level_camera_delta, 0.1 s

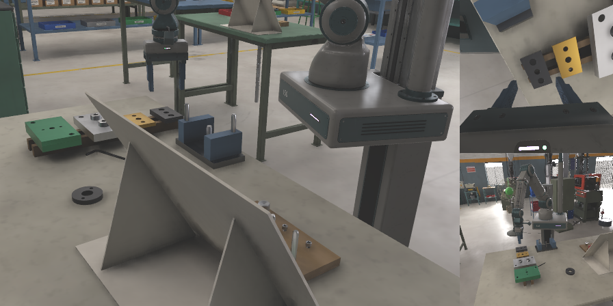R -160 355 1247, 0 100 0, -95 0 -31, 72. Base. Camera 1294, 1 40 92, 100 -3 0

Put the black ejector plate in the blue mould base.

R499534502500475500500 B500500500
